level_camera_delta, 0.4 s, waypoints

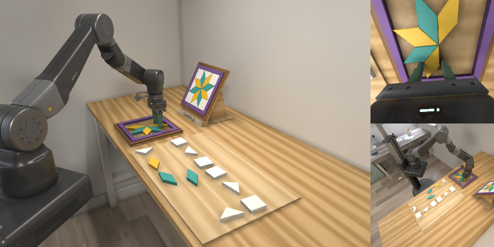R -152 553 1273, 0 100 0, -49 0 87, 46. Base. Camera 584, -1 40 92, 100 4 0

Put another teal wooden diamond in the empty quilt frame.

R505464467500485500508 B500500500
